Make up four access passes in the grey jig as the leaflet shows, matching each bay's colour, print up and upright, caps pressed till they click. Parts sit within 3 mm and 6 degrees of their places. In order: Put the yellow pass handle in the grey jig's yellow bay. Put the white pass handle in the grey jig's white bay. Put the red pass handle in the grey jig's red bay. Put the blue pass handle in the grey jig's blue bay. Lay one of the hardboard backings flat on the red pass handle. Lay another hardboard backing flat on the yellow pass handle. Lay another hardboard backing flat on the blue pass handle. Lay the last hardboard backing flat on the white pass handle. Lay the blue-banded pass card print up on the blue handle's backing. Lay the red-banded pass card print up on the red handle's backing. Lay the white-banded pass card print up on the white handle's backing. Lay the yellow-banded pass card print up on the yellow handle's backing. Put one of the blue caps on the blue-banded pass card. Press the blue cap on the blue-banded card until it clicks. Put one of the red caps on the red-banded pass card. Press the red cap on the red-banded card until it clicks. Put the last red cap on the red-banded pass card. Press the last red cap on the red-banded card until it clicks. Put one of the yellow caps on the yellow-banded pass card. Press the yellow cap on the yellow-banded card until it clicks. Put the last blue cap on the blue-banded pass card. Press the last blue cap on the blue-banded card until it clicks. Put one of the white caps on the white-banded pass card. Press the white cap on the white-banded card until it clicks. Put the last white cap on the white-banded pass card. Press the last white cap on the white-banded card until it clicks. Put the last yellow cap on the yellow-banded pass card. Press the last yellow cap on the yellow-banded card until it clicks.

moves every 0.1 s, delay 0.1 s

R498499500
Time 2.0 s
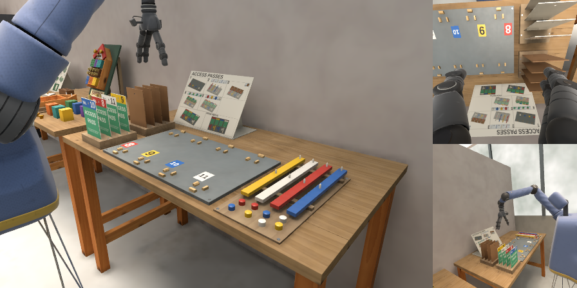C521 R434527569500600500435500576152t500408677i515590678m485590678e456429459

R498498500
R498494500e501497502
R498489500e501491502
R498485500e501486502
R498482500e501483502
R499477500e500481502
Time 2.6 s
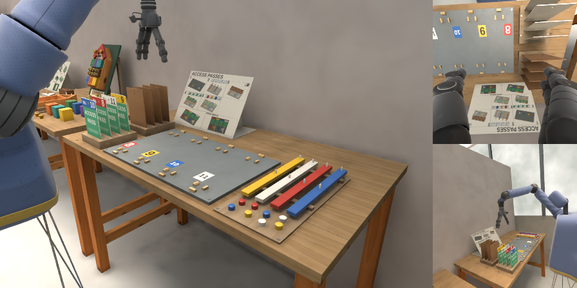C521 R433523569500600500435500576152t500408677i515590678m485590678e456425459

R499473500e498479501
R498474500e498479501
R498477500e500480502
R498479500e501481503
R498479500e501481502
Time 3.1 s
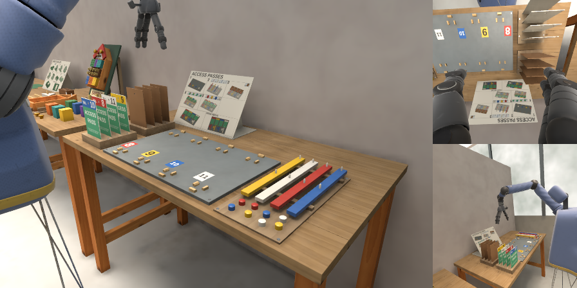C521 R433510569500600500434500576152t500408677i515590678m485590678e455414459

R498478500e500481502
R498478500e501481502
R498478500e501481502
R499479500e501481502
R499480500e501482503
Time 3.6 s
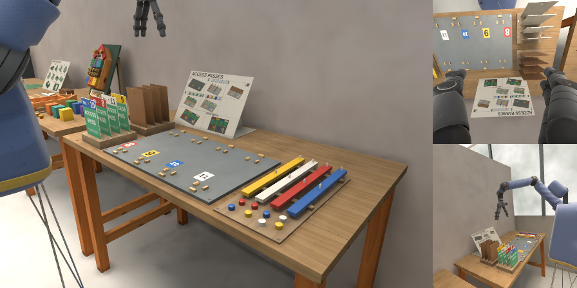C521 R433499569500600500435500576152t500408677i515590678m485590678e455403459

R498478500e500481502
R498478501e500481502
R498479500e501482503
R498479500e501482502
R498480500e501482502
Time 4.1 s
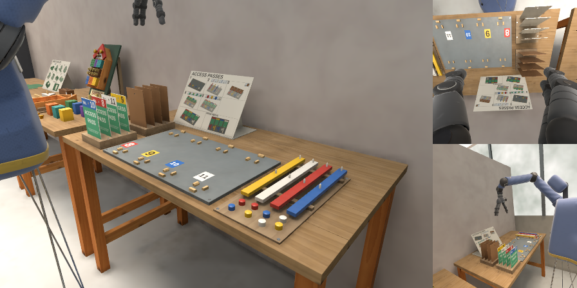C521 R434488569500600500435500576152t500408677i515590678m485590678e455392459

R498480500e501481502
R498479500e501481503
R498478500e501481502
R498479500e501482502
R498480500e501482502
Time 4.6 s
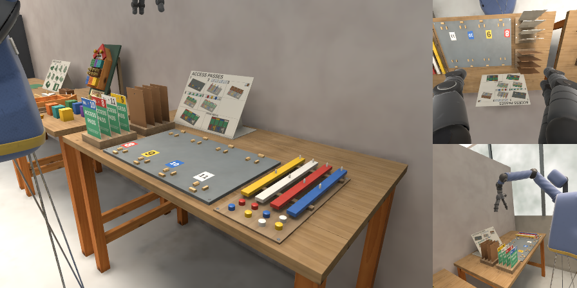C521 R434477569500600500435500576152t500408677i515590678m485590678e455381459

R498480500e501481503
R498479500e501480503
R498479500e502481503
R498483500e503483503
R498488500e502488503
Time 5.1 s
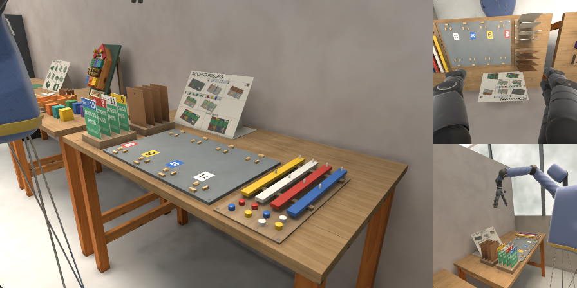C521 R434466569500600500435500576152t500408677i515590678m485590678e455370459

R498493500e501495503
hold
hold
hold
hold
B498502500
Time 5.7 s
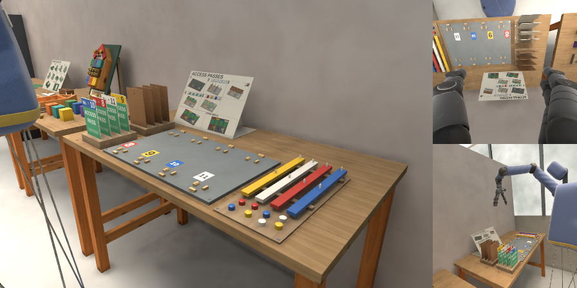C521 R434463569500600500435500576152t500408677i515590678m485590678e456366459

B489509501
B477518503
B467526504
B460532505
R495498500 B457534506
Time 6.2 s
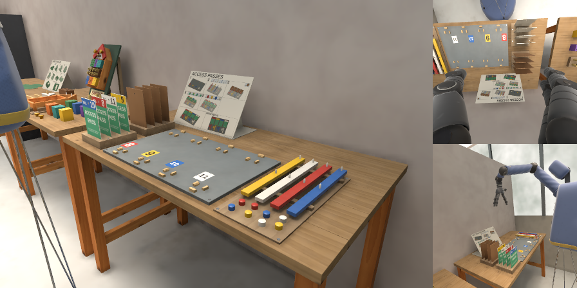C521 R422463569499600500434499575152t500408677i515590678m485590678e444366460

B459532505
B466528504
B476520503
R504501501 B487510502
hold
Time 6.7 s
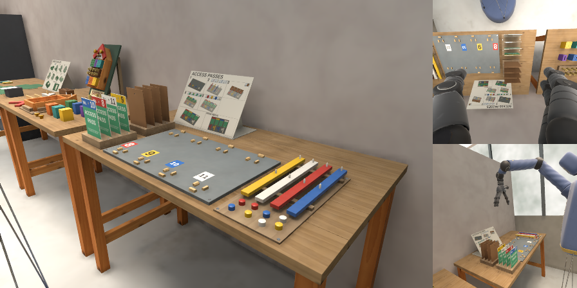C521 R394463570500600500433500574152t500408677i515590678m485590678e420366460

hold
hold
hold
hold
hold
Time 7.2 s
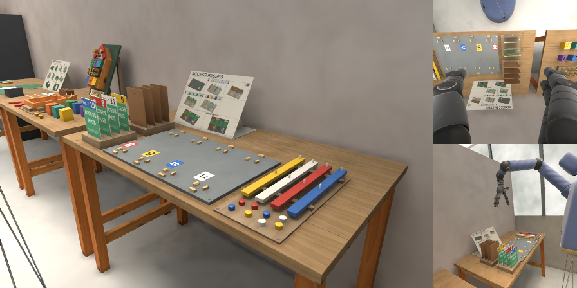C521 R394463570500600500433499574152t500408677i515590678m485590678e418366460

hold
hold
hold
R504503496t500502500i500498500m500498500
R509509492t500511500i500489500m500489500
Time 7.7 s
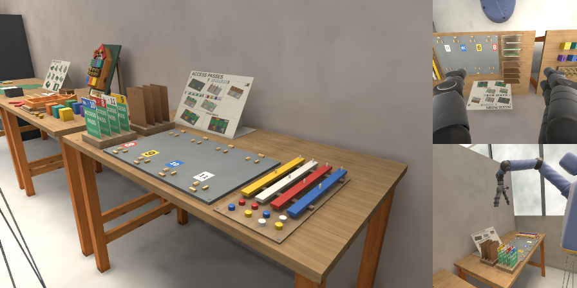C521 R393463570500600500433500574152t500408677i515590678m485590678e418366460

R518516486t500512500i500488500m500488500
R526521482t500511499i500489499m500489499
R532526478500499500500t500508499i500490499m500490499e528512482
R535528476t500506500i500489500m500489500e528512481
R535529476t500506500i500488500m500488500e529514480
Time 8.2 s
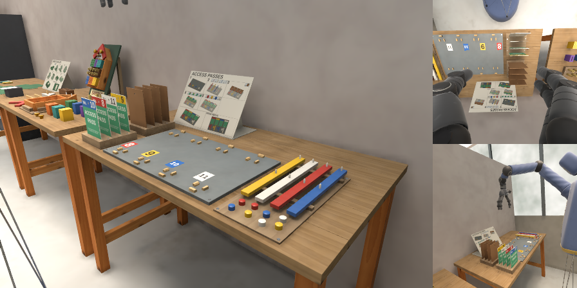C521 R406473562500600500432500573130t500423677i515575678m485575678e430371453

R535529476t500506500i500488500m500488500e528516480
R534529475500499499500t500507500i500488500m500488500e527516480
R535529475t500508500i500488500m500488500e526516480
R535528476t500508500i500488500m500488500e525517480
R535528476t500509500i500488500m500488500e523518480
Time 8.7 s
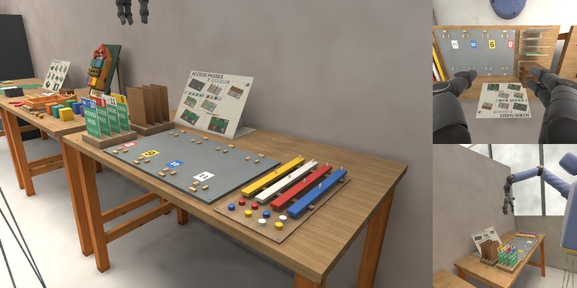C521 R426490549500600500431500573102t500433677i515557678m485557678e444378442

R536529476t500509500i500488500m500488500e522518481
R535529475500499500500t500510500i500488500m500488500e522518481
R535528476t500510500i500488500m500488500e521518481
R536529476t500510500i500488500m500488500e520518481
R535529475500499499500t500512500i500495500m500495500e521522482
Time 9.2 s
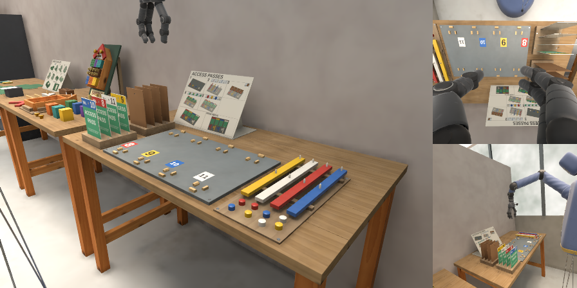C521 R446506536499600500431499572071t500447677i515540678m485540678e456387430

R535528475t500512500i500495500m500495500e527533479
R535529475t500512500i500497500m500497500e527535479
R536530476i500499500m500499500e520527481
R536529476t500507499i500493499m500493499e517524482
R535528476500499499500t500503500i500499500m500499500e521535479
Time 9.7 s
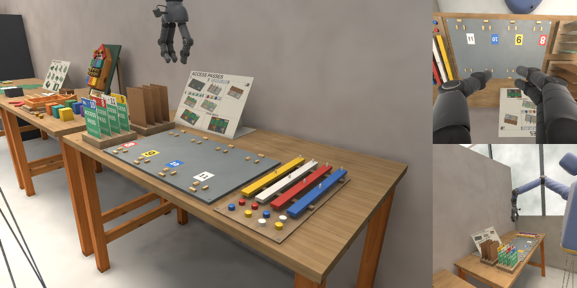C521 R467523523499600500430499571046t500463677i515532678m485532678e468401418

R535528475t500508498i500494499m500494499e521536479
R535529475t500518495i500488497m500488497e515528481
R535528476t500501500i500502500m500502500e512524483
R535529476500499499500i500505501m500505501e515534482
R536528476e515535481
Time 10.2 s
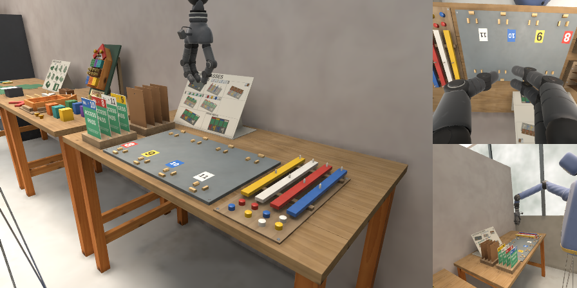C521 R487539510499600500429499571023t500477674i515522676m485522676e477416407

R536529475
R536529476
R535529476500499499500e510533484
R535528476e509533485
R535529475
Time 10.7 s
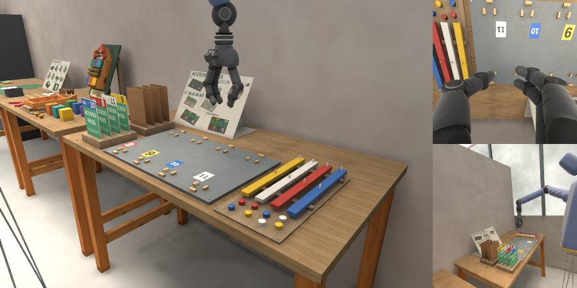C521 R508556497499600500428499570039t500468676i515530678m485530678e483432397

R535528476e507529489
R535528476e507532489
R535529475500499499500e506530493
R535530476
R533532478e505532497
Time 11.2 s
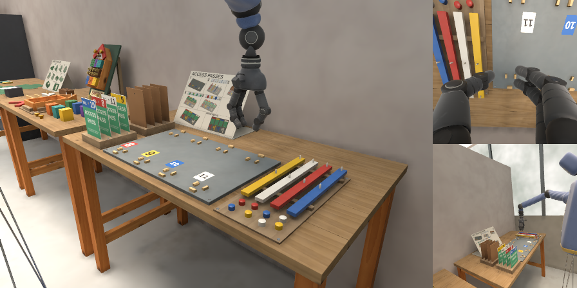C521 R528572483499600500428499569039t500468676i515530678m485530678e487447391

R531534479e505534500
R526534481
R520531486
R513524491
R507514495
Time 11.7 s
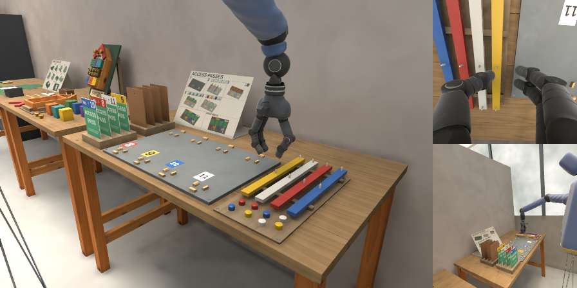C521 R544591473499600500427499569039t500468676i515530678m485530678e488460390

R502505498e501512502
R499500499
hold
hold
hold
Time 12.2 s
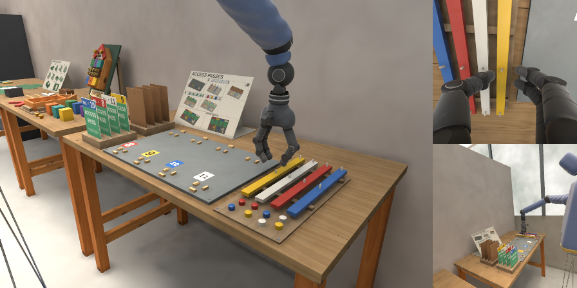C521 R547595471500600500427500569039t500468676i515530678m485530678e489464390

Rt500505499i500496499m500496499
Rt500502500i500498500m500498500
Rt500507499i500494499m500494499
Rt500499501i500501501m500501501
Ri500501501m500501501
hold
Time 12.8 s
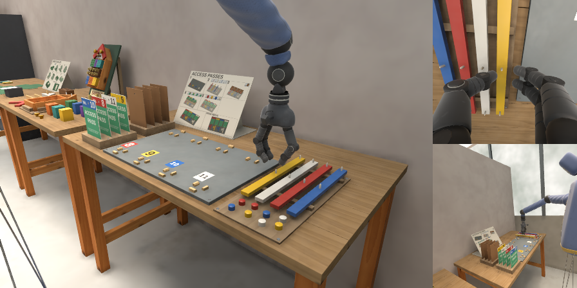C521 R547595471500600500427500569031t500473676i515526677m485526677e489464390

Ri500501500m500501500
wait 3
R498498500
R497497500
hold
R498497500
hold
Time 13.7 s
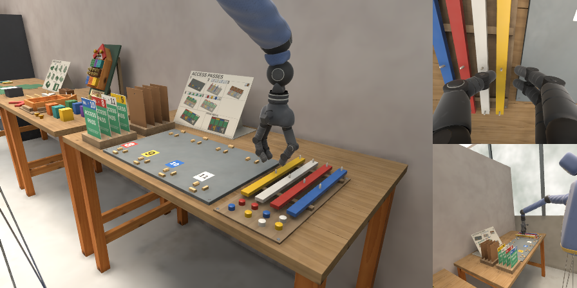C521 R546595471500600500427500569036t500470677i515528678m485528678e489464389

hold
R499507501
R499516502
R499520502499499500500
R500519501
R499516500
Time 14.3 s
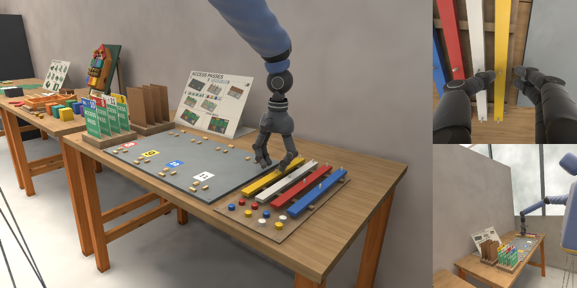C521 R546602472499600499427500568036t500470677i515528678m485528678e489467392

R498512500
R498506500
hold
hold
Rt500505500i500496500m500496500
Rt500508500i500493500m500493500
